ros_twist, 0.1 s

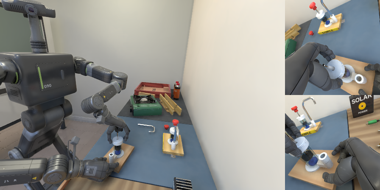R 466 -69 829, -2 85 -53, 100 2 1, 34, tips 16 14 124, 15 81 125, 6 44 74, -10 40 66, -22 40 60. L 467 -2 908, 0 -1 -100, -69 -72 1, 56, tips 15 -11 124, 24 -82 125, 7 -82 125, -10 -40 66, -22 -39 60. Base. Camera 767 -464 1327, -35 88 -32, 92 38 4

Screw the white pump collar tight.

right_twist: {linear: {x: 0.000, y: 0.000, z: 0.000}, angular: {x: 0.00, y: 0.00, z: 0.00}}
right_gripper: {position: 0.036}
right_thumb: {thumb_x: 0.000, thumb_y: 0.000, thumb_z: 0.000}
right_index: {index_x: 0.000, index_y: 0.000, index_z: 0.000}
right_middle: {middle_x: 0.000, middle_y: 0.000, middle_z: 0.000}
right_ring: {ring_x: 0.000, ring_y: 0.000, ring_z: 0.000}
right_little: {little_x: 0.000, little_y: 0.000, little_z: 0.000}
left_twist: {linear: {x: 0.000, y: 0.007, z: -0.002}, angular: {x: 0.04, y: -0.03, z: 1.40}}
left_gripper: {position: 0.056}
left_thumb: {thumb_x: 0.000, thumb_y: 0.000, thumb_z: 0.000}
left_index: {index_x: 0.000, index_y: 0.000, index_z: 0.000}
left_middle: {middle_x: 0.000, middle_y: 0.000, middle_z: 0.000}
left_ring: {ring_x: 0.000, ring_y: 0.000, ring_z: 0.000}
left_little: {little_x: 0.000, little_y: 0.000, little_z: 0.000}
cmd_vel: {linear: {x: 0.000, y: 0.000}, angular: {z: 0.00}}
